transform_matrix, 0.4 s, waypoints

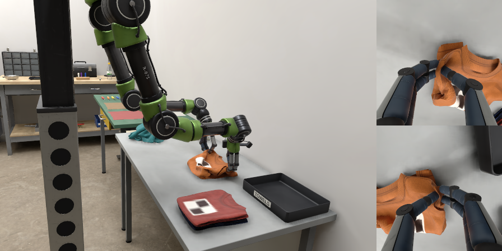R 573 -111 856, 5 7 -100, -28 -96 -9, 0, tips 0 -8 143, 12 9 145, -12 9 145. L 577 109 856, 6 -7 -100, 27 -96 9, 1, tips 0 9 143, 12 -8 145, -12 -8 146. Base. Camera -109 -1110 1372, 40 87 -27, 91 -41 5
right matrix: 0.959 -0.279 0.052 0.573 -0.282 -0.956 0.075 -0.111 0.029 -0.086 -0.996 0.856; gripper: 0.000; thumb: 0.000 -0.008 0.143; index: 0.012 0.009 0.145; middle: -0.012 0.009 0.145
left matrix: 0.961 0.272 0.056 0.577 0.276 -0.958 -0.074 0.109 0.034 0.087 -0.996 0.856; gripper: 0.001; thumb: 0.000 0.009 0.143; index: 0.012 -0.008 0.145; middle: -0.012 -0.008 0.146
base: 0.000 0.000 0.000

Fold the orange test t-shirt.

right matrix: 0.967 -0.230 0.108 0.541 -0.244 -0.960 0.140 -0.111 0.072 -0.162 -0.984 0.891; thumb: 0.000 -0.003 0.141; index: 0.012 0.004 0.143; middle: -0.012 0.005 0.144
left matrix: 0.968 0.223 0.114 0.546 0.238 -0.961 -0.143 0.109 0.077 0.165 -0.983 0.892; gripper: 0.000; thumb: 0.000 0.004 0.141; index: 0.012 -0.004 0.144; middle: -0.012 -0.003 0.144
